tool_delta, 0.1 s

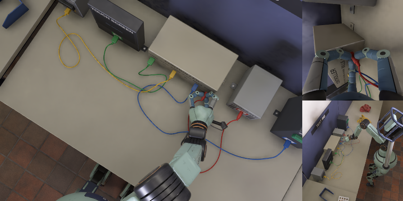R 218 1133 152, 26 51 82, -65 72 -24, 11, tips 0 -12 129, 13 6 130, -13 6 131. Base. Camera 1184, 0 99 11, 100 0 0

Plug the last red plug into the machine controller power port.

R499499502503502501489t500500500i495498497m506498497 B500500500
